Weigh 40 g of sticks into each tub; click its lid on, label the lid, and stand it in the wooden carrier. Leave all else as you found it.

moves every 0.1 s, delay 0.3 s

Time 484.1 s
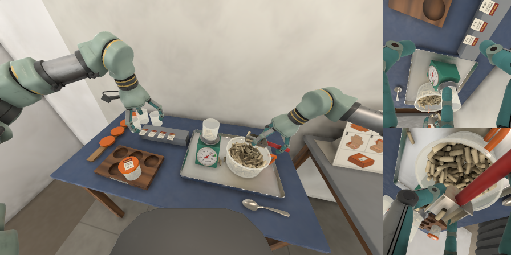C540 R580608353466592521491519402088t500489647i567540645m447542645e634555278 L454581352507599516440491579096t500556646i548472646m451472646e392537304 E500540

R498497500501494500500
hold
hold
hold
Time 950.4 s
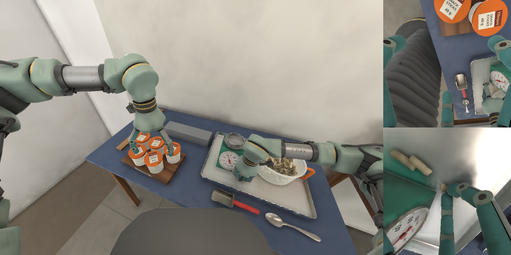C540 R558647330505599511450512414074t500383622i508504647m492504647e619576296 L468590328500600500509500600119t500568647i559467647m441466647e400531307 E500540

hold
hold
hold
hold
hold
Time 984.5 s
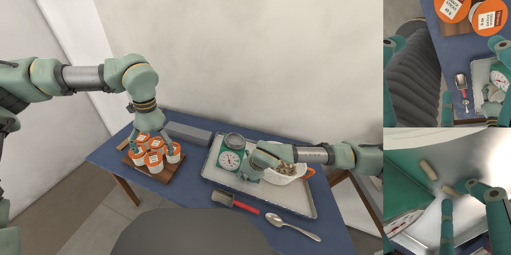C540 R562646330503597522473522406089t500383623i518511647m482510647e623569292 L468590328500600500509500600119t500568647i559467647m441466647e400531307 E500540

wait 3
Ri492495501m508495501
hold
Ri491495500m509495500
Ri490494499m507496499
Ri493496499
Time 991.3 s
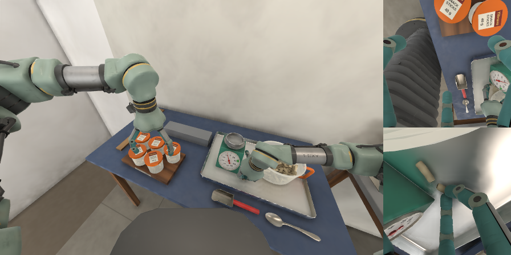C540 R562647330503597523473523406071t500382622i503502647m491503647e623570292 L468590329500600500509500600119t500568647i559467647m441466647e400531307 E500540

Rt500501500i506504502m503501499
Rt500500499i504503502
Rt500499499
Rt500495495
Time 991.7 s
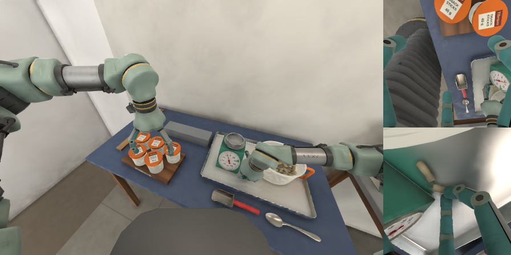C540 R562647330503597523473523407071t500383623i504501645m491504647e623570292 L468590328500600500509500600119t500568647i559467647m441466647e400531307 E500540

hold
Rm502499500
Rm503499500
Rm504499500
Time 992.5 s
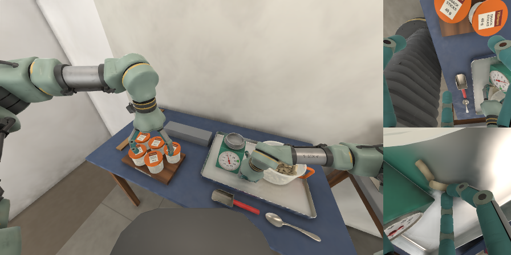C540 R562647330503597523473523407072t500384623i508504647m493503647e623570292 L468590328500600500509500600119t500568647i559467647m441466647e400531307 E500540

Rm500502499
Rm499501500
Rm499500500
hold
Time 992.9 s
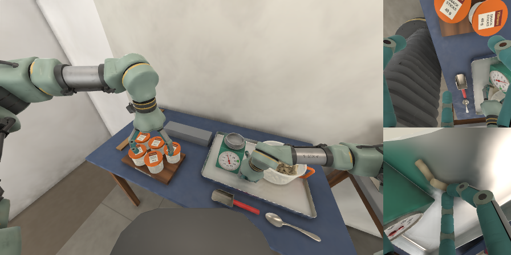C540 R562648330503597523473523407072t500384623i508504646m494504646e623570292 L468590328500600500509500600119t500568647i559467647m441466647e400531307 E500540

Ri499501500
Ri498501500
Ri498501501
Ri498502501
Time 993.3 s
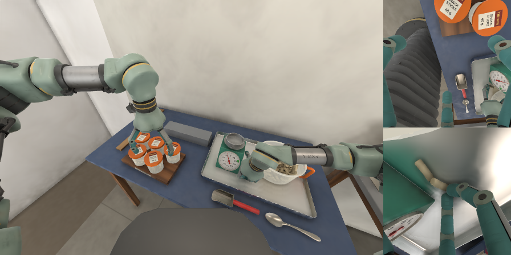C540 R562648330503597523473523407073t500383623i507504646m493504646e623570292 L468590328500600500509500600119t500568647i559467647m441466647e400531307 E500540

hold
hold
Ri500503500
Ri501503500
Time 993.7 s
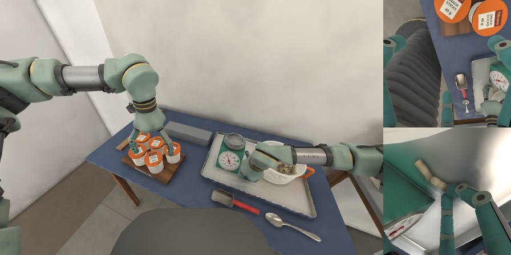C540 R562647330503597523473523407073t500383623i506504647m492504646e623570292 L468590328500600500509500600119t500568647i559467647m441466647e400531307 E500540

Ri502503499
Ri502501500
Ri501500500
Rm502499500
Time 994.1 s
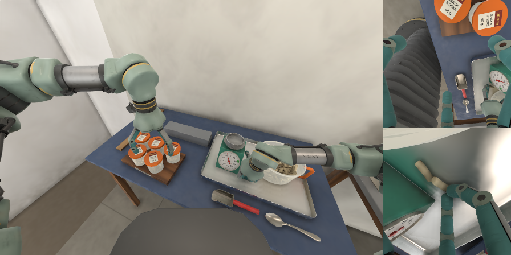C540 R562648330503597523473523407073t500383623i506504646m492504647e623570292 L468590328500600500509500600119t500568647i559467647m441466647e400531307 E500540

Ri500498501
Ri499497501m501500500
Ri499498501m501500500
Ri499498501
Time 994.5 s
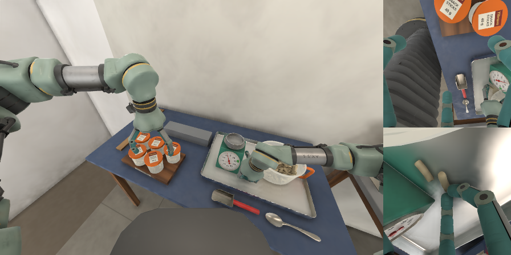C540 R562648330503597523473523407073t500383623i507505646m493504647e623570292 L468590328500600500509500600119t500568647i559467647m441466647e400531307 E500540

hold
Ri500500499m501500500
Ri501501499
Ri502503498
Ri500501499m501500499
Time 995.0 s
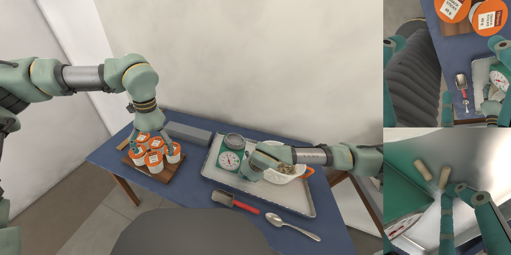C540 R562647330503597523473523407072t500383622i506503647m492504647e623570292 L468590328500600500509500600119t500568647i559467647m441466647e400531307 E500540

Ri500501500
Ri499500501m501501499
Rm501501499
Ri499499501m501501500
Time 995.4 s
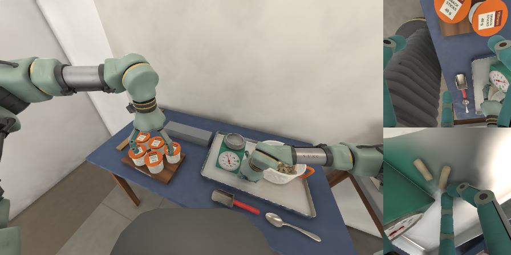C540 R562648330503597523473523407073t500383622i508504646m493504647e623570292 L468590328500600500509500600119t500568647i559467647m441466647e400531307 E500540

Ri499499501
Rm500500501
Ri499500500
Ri500501500m501499500
Ri500502499
Rm501499499
Ri500501500m502499499
Rm502499498
hold
Rm501500500
hold
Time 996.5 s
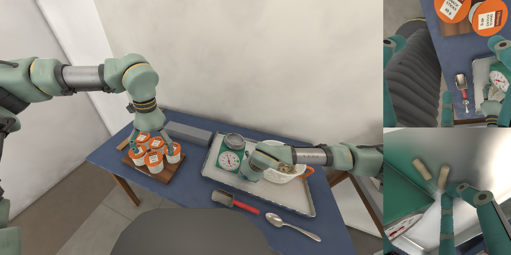C540 R562648330503597523473523407073t500383622i507504646m493504647e623570292 L468590328500600500509500600119t500568647i559467647m441466647e400531307 E500540

Rm500500501
hold
hold
hold
hold
Ri500501500
hold
Rm500501500
Rm501501499
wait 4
Rm501500500
hold
Ri500501501
hold
hold
hold
Rm501500500
Ri501501501
Rt500508508i509506500m492505499
Rt500499500i508505500m492505500
Rt500499499i508505500m491505500
Ri508505499m493504501
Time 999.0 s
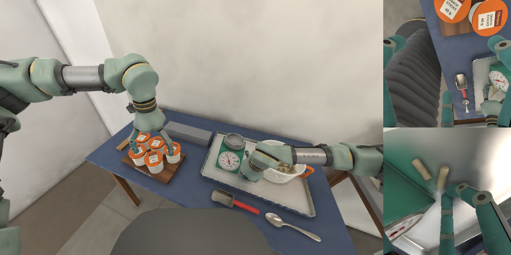C540 R562647330503597523473523407073t500383622i507504647m493504647e623570292 L468590328500600500509500600119t500568647i559467647m441466647e400531307 E500540

Ri508505499m491505501
Ri509505499m488507501
Ri506503501m488508501
Ri501500502m488508502
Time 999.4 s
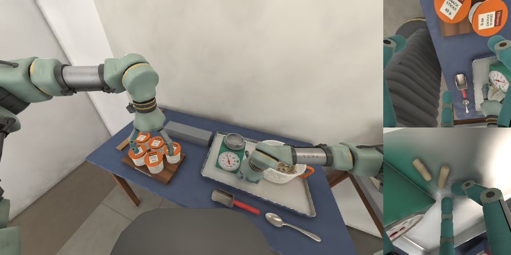C540 R562648330503597523473523407085t500383622i514508645m485508646e623570292 L468590328500600500509500600119t500568647i559467647m441466647e400531307 E500540

Ri498499503m492506503
Ri493496501m499502503
Ri492494501m508498502
Ri492494501m510497502
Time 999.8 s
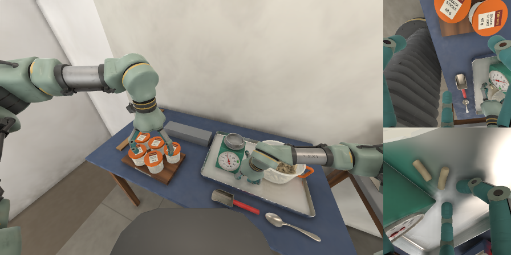C540 R562647330503597523473523407096t500383622i519511645m476513646e623570292 L468590328500600500509500600119t500568647i559467647m441466647e400531307 E500540

Ri499499500m510497501
Ri504503500m512495499
Rm514494495
R503503500i505503500m513494493
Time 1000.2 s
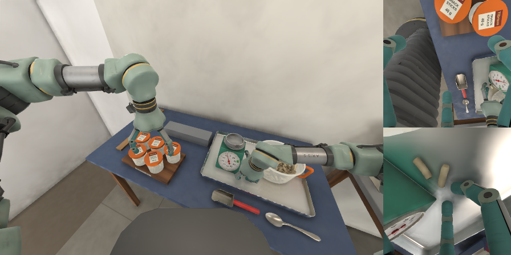C540 R562647330503597523473523406088t500383622i512506647m479513649e624570293 L468590328500600500509500600119t500568647i559467647m441466647e401531308 E500540

Rm505498495
R500497500i506503501m496501499
R500491499i509504502m491503502
R500484498i512505503m491503503
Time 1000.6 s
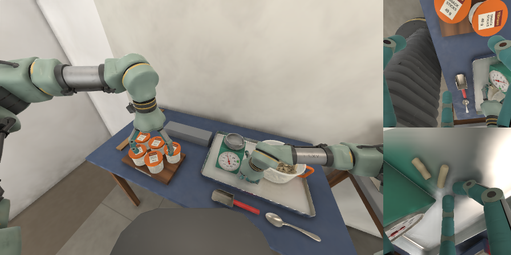C540 R562647330503597523473522406080t500383622i514509646m492507644e623570292 L468590328500600500509500600119t500568647i559467647m441466647e400531307 E500540

R501478497i504501501
R502475495i498499500m497502502
R502474495i495498499
R502479495i495498499
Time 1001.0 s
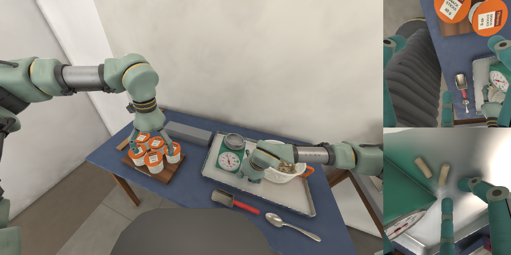C540 R562645329503597523473523407092t500383622i523513648m484509645e624569292 L468590328500600500509500600119t500568647i559467647m441466647e400531307 E500540

hold
hold
hold
R494496492494502503500
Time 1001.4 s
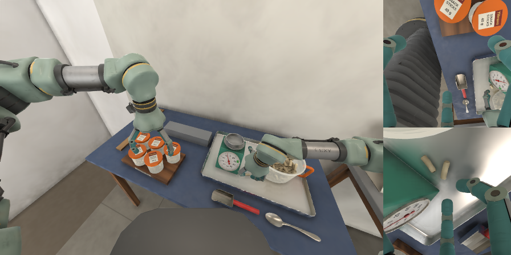C540 R563637328503597523473523407091t500383622i519511647m482511647e625565291 L468590328500600500509500600119t500568647i559467647m441466647e400531307 E500540

R489492485488504506500
R485489479483506509500
R485488479481507510500
R485488479481507510500e499497502
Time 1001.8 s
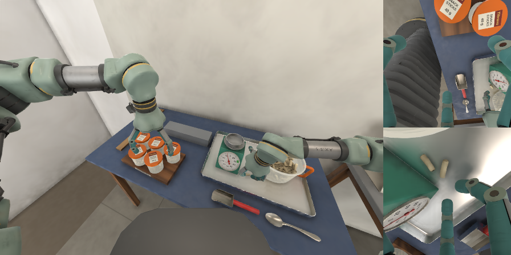C540 R562636327502598520471520406090t500383622i518511647m482511647e625564290 L468590328500600500509500600119t500568647i559467647m441466647e400531307 E500540

R486488481481507510500
R485492484482506511500
R485497487483506512500
R485501490484506513500
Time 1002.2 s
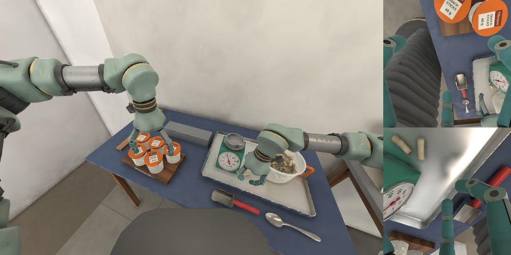C540 R557633319492600499463495407090t500383622i518511647m482511647e625564291 L468590328500600500509500600119t500568647i559467647m441466647e400531307 E500540

R486502491484506514500
R487502492484506514500
R487504493485506513500
R490508496489505509500
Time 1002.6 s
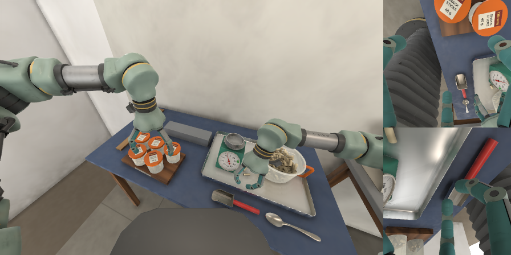C540 R552632315477595480459472413090t500383622i518511647m482511647e625565291 L468590328500600500509500600119t500568647i559467647m441466647e400531307 E500540

R493513498
R496517500
R498518500
R501512498
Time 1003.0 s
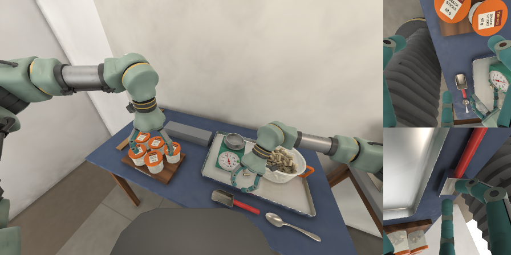C540 R548634313463587467459452422090t500383622i518511647m482511647e625571290 L468590328500600500509500600119t500568647i559467647m441466647e400531307 E500540

R504506496
R506500493
R506499490
R505498488
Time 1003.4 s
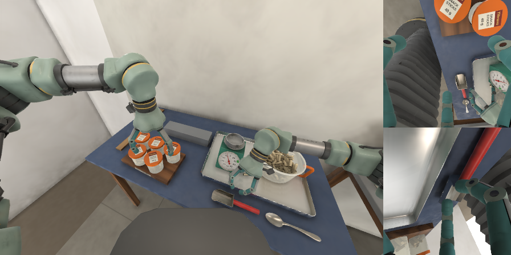C540 R547639313462586466459452423090t500383622i518511647m482511647e624574290 L468590328500600500509500600119t500568647i559467647m441466647e400531307 E500540

R505499488
R505499489
R506499489
R507499490
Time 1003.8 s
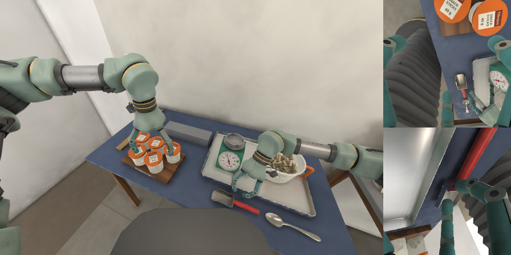C540 R549639310462586466459452423090t500383622i518511647m482511647e626574288 L468590328500600500509500600119t500568647i559467647m441466647e400531307 E500540

R507499491
R505499493
R503497496
R500490499
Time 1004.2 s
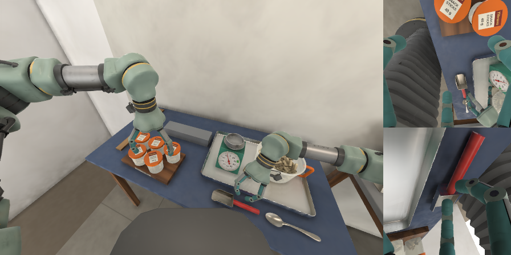C540 R552639307462586466459452423090t500383622i518511647m482511647e628574285 L468590328500600500509500600119t500568647i559467647m441466647e400531307 E500540

R497483502
R496477504
R496476505501499499500
R501482508507495493500
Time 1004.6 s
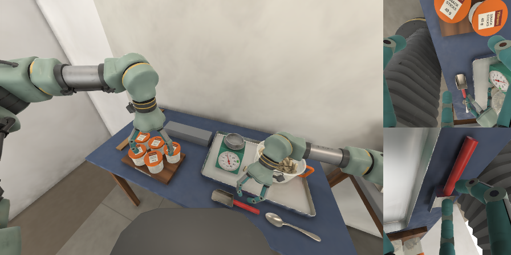C540 R553638306462586466459452423090t500383622i518511647m482511647e630573283 L468590328500600500509500600119t500568647i559467647m441466647e400531307 E500540

R507490512514491487500
R512496517519488482500
R515499520521488482500
R518502524520488484500
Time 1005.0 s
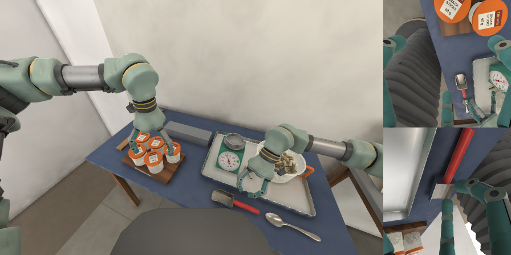C540 R553631308466589469459456420090t500383622i518511647m482511647e629570285 L468590328500600500509500600119t500568647i559467647m441466647e400531307 E500540

R521506527520489488500
R523508530519490490500
R524510531518490491500e502495498
R524509532518490491500
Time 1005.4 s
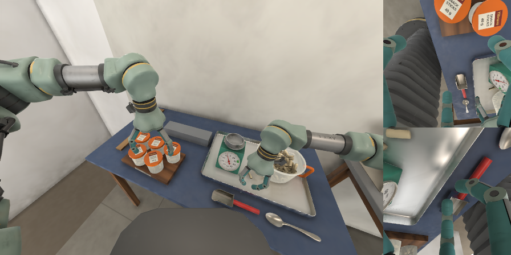C540 R559632316488599488465485407090t500383622i518511647m482511647e627564289 L468590328500600500509500600119t500568647i559467647m441466647e400531307 E500540

R523509530517490492500
R516506521513493494500
hold
hold
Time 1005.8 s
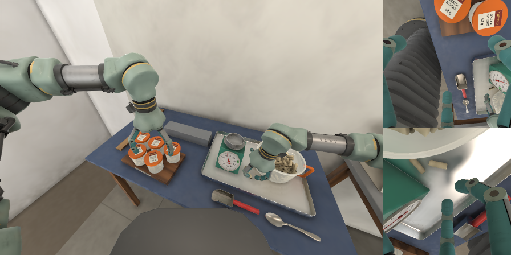C540 R567636328499600508477508403090t500383622i518511647m482511647e627562288 L468590328500600500509500600119t500568647i559467647m441466647e400531307 E500540

hold
hold
R499510501502497499500
R499520503503494498500
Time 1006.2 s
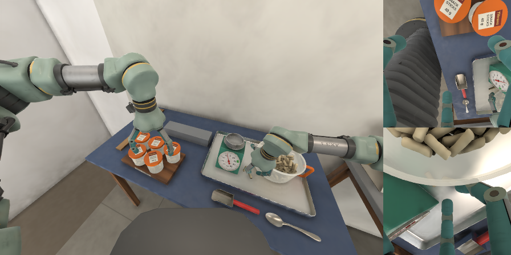C540 R571637332502598517482517403090t500383622i518511647m482511647e628563287 L468590328500600500509500600119t500568647i559467647m441466647e400531307 E500540

R499523503503494498500
R499518501502496499500
R499511500
R500509499
hold
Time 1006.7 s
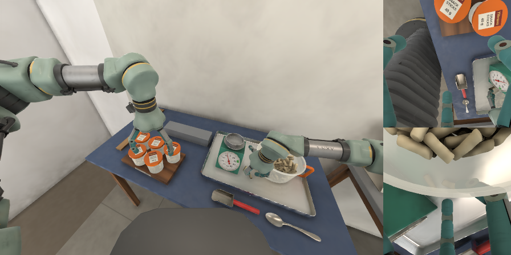C540 R570642333503598519487520403090t500383622i518511647m482511647e627565287 L468590328500600500509500600119t500568647i559467647m441466647e400531307 E500540

hold
hold
hold
hold
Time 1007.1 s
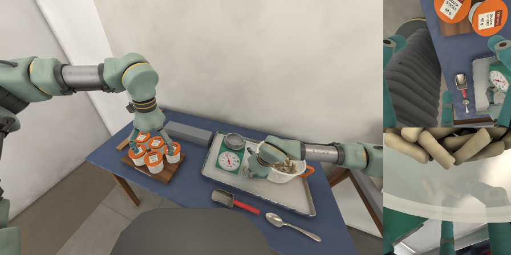C540 R570646333503598520488520403090t500383622i518511647m482511647e627568288 L468590328500600500509500600119t500568647i559467647m441466647e400531307 E500540

Ri492495500m508495500
Ri492495501m508495501
Ri491495500m509495500
R499499499i493496499m507496499
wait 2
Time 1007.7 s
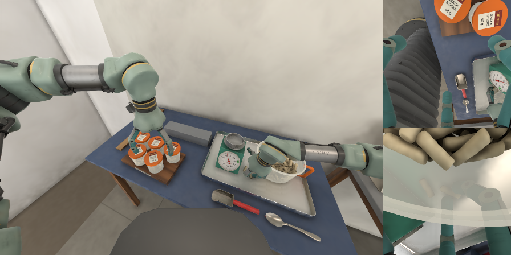C540 R571646333503598520488521403081t500383622i513507648m488507648e627568287 L468590328500600500509500600119t500568647i559467647m441466647e400531307 E500540

hold
hold
hold
hold
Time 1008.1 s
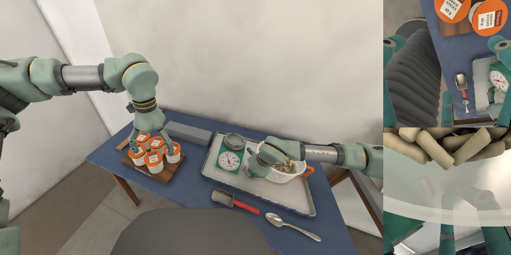C540 R570646333503598520488521403074t500383622i508504647m492504647e627568288 L468590328500600500509500600119t500568647i559467647m441466647e400531307 E500540

hold
R499500499
R499501499
hold
R500499500
R500496500
R500492499
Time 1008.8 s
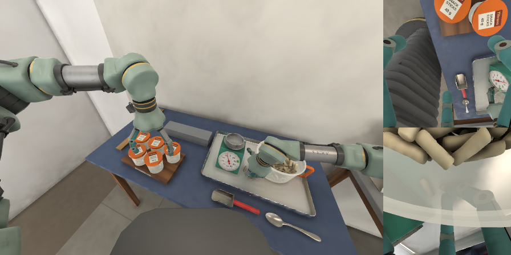C540 R570647333503598520488521403074t500383622i508504647m492504647e627568288 L468590328500600500509500600119t500568647i559467647m441466647e400531307 E500540

R499488499
R499484498
R499478497
R499475496
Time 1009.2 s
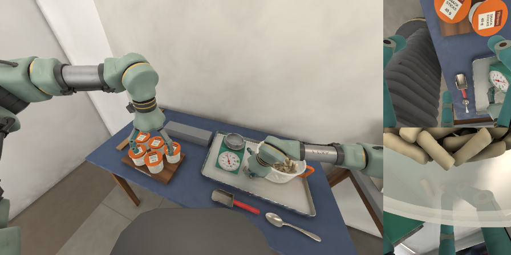C540 R570646333503598520488521403074t500383622i508504647m492504647e627568288 L468590328500600500509500600119t500568647i559467647m441466647e400531307 E500540

R498479497
hold
R499496499
hold
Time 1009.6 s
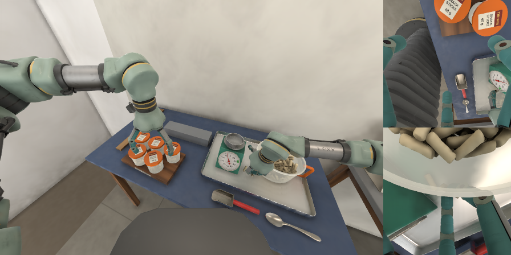C540 R570640333503598521488521403074t500383622i508504647m492504647e628565287 L468590328500600500509500600119t500568647i559467647m441466647e400531307 E500540

hold
hold
hold
hold
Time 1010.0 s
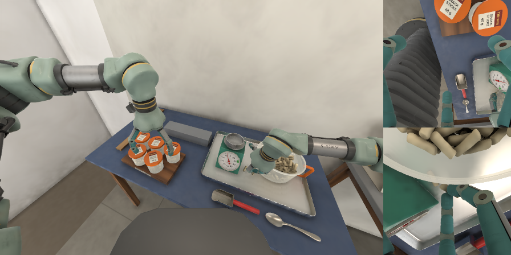C540 R570637332503598520488521403074t500383622i508504647m492504647e628563287 L468590328500600500509500600119t500568647i559467647m441466647e400531307 E500540

hold
R499482499
R499466498e501481499 Le500501501
R499452498
R502450497
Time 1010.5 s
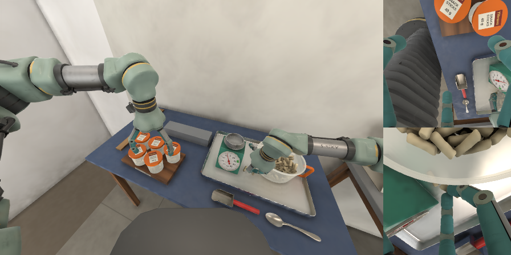C540 R570637332503598520488521403074t500383622i508504647m492504647e628563287 L468590328500600500509500600119t500568647i559467647m441466647e400531307 E500540

R511454499499502500500
R523460502499505500500
R536472505499509500500
R545484507499512500500
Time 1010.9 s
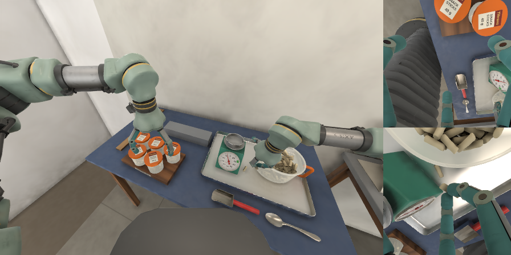C540 R570623332503598521488521403074t500383622i508504647m492504647e629557285 L468590328500600500509500600119t500568647i559467647m441466647e400531307 E500540

R551494508498513500500
R551500508498513500500
R547508507498512500500
R540517506499510500500
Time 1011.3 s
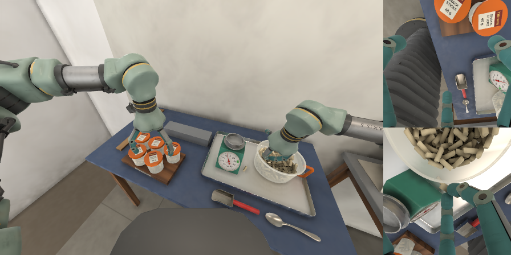C540 R583614334504598519478519404074t500383622i508504647m492504647e633553278 L468590328500600500509500600119t500568647i559467647m441466647e400531307 E500540

R527528504
R515534502500503499500
R505538500e499510503
R500536499
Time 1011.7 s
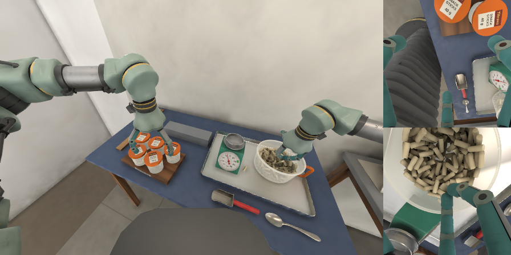C540 R598618337506599516465517408074t500383622i508504647m492504647e637555271 L468590328500600500509500600119t500568647i559467647m441466647e400531307 E500540

R499525499
hold
R499502499
hold
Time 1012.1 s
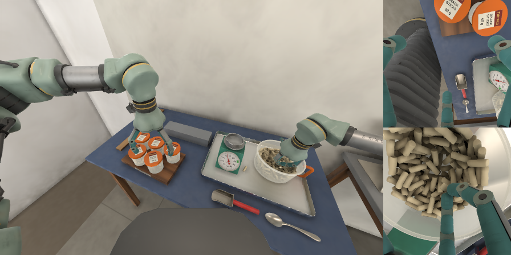C540 R601631337507599515464517408074t500383622i508504647m492504647e637559271 L467590328500600500509500600119t500568647i559467647m441466647e400531307 E500540

hold
hold
hold
hold
